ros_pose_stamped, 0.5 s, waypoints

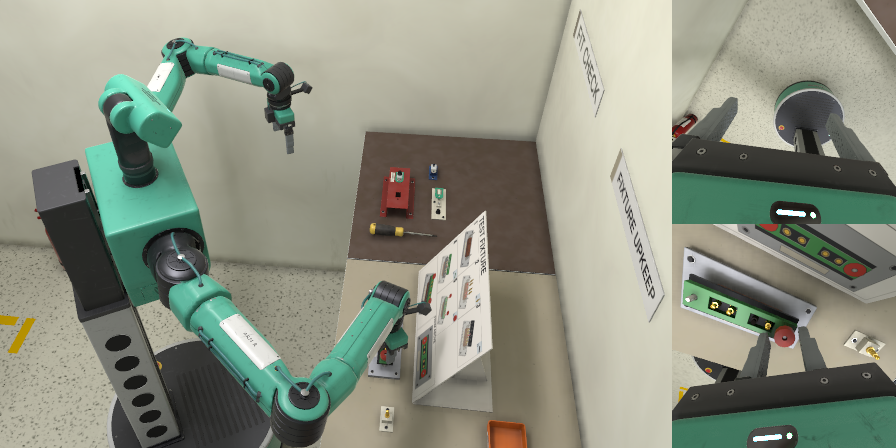R 487 -416 66, -1 0 -100, 7 -100 0, 35. L 484 291 228, 0 0 -100, 0 -100 0, 110. Base. Camera 41 -1209 1437, 26 65 -71, 92 -39 -2
right_pose: {position: {x: 0.4870, y: -0.4159, z: 0.0664}, orientation: {x: -0.999, y: -0.037, z: 0.004, w: 0.001}}
right_gripper: {position: 0.0352}
left_pose: {position: {x: 0.4844, y: 0.2906, z: 0.2283}, orientation: {x: -1.000, y: 0.000, z: 0.001, w: 0.000}}
left_gripper: {position: 0.1100}
base: {forward: 0.0000, left: 0.0000, turn_left: 0.000}

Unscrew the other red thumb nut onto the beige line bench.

right_pose: {position: {x: 0.4864, y: -0.4164, z: 0.0668}, orientation: {x: -0.841, y: 0.540, z: 0.002, w: -0.001}}
left_pose: {position: {x: 0.4845, y: 0.2914, z: 0.2281}, orientation: {x: -1.000, y: 0.000, z: 0.001, w: 0.000}}
base: {forward: 0.0000, left: 0.0000, turn_left: 0.001}
